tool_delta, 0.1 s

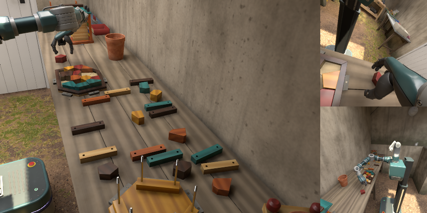R -513 538 1414, 0 100 -1, -100 0 -7, 67, tips 15 5 125, 24 88 126, 7 88 126, -10 40 66, -21 40 59. Base. Camera 625, 3 52 85, 100 -5 0

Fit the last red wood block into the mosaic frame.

R453531506499499528501t500500500i500500500m500500500r500500500l500500499 B500500500
